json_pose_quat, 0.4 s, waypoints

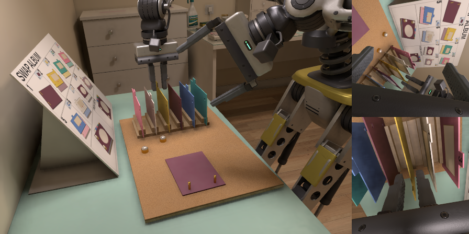R 503 -60 126, 0 0 -100, 100 1 0, 19. L 471 191 230, 70 -44 -57, 41 -40 82, 110. Base. Camera 651 676 404, -23 -86 -45, -96 28 -5
{"right": {"position": [0.503, -0.060, 0.126], "rotation": [0.002, -0.703, -0.711, 0.001], "gripper": 0.019}, "left": {"position": [0.471, 0.191, 0.230], "rotation": [0.394, 0.799, 0.381, 0.250], "gripper": 0.110}, "base": [0.000, 0.000, 0.000]}

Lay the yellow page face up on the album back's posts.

{"right": {"position": [0.504, -0.060, 0.112], "rotation": [0.001, -0.703, -0.712, 0.000]}}
